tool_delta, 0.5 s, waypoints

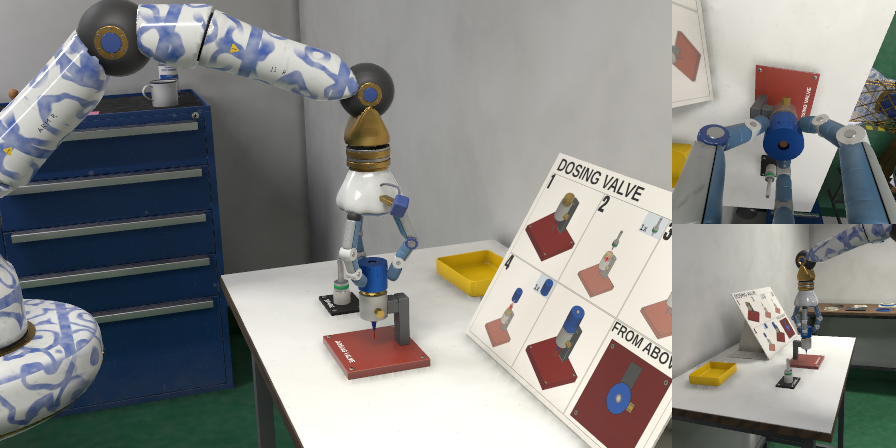R 34 403 1133, 0 100 0, -99 0 11, 38, tips 0 -27 147, 23 14 146, -24 13 146. Camera 1351, -1 28 96, 100 4 0

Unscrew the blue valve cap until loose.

R501500500499500611508t500496500i503502500m496502500
